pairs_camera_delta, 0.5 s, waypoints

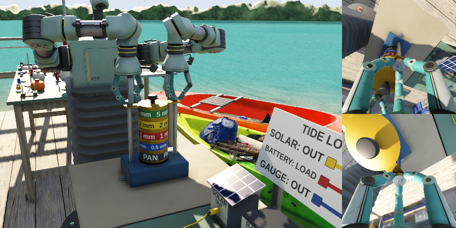R -142 -46 1068, -1 95 31, -70 22 -68, 23, tips 0 -19 146, 17 10 146, -17 9 146. L 15 -65 1128, 0 95 30, 99 5 -16, 23, tips 0 20 146, 17 -9 146, -16 -9 146. Base. Camera 579, 0 -95 -31

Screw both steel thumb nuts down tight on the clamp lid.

R: position x=-1 y=-1 z=+0 rotation rx=-0.1 ry=+33.0 rz=+10.4 grip=-16 thumb thumb_x=+0 thumb_y=+20 thumb_z=-11 index index_x=-24 index_y=-13 index_z=-15 middle middle_x=+23 middle_y=-13 middle_z=-15 | L: position x=+0 y=-1 z=+1 rotation rx=+0.0 ry=+33.0 rz=+10.7 grip=-16 thumb thumb_x=+0 thumb_y=-21 thumb_z=-11 index index_x=-23 index_y=+14 index_z=-16 middle middle_x=+26 middle_y=+13 middle_z=-16 | base forward=+0 left=+0 turn_left=+0.0
